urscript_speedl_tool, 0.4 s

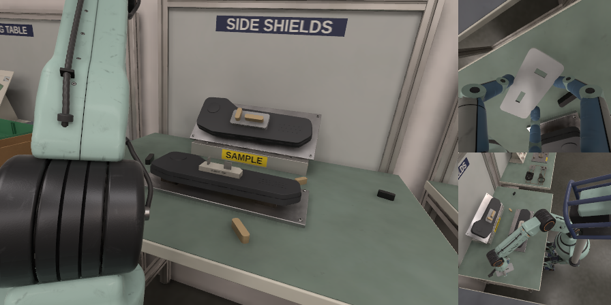R -349 238 780, -1 100 -1, 97 1 25, 70, tips 0 -46 147, 35 22 146, -35 22 146. Base. Camera 317, 2 32 95, 100 -8 0

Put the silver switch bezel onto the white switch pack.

speedl(in_tool([-0.106, 0.137, -0.071, 0.00, 0.00, -0.43]), a=5)
rq_move(156)
set_thumb([0.000, 0.000, 0.000])
set_index([0.000, 0.000, 0.000])
set_middle([0.000, 0.000, 0.000])
set_base([0.000, 0.000, 0.000])
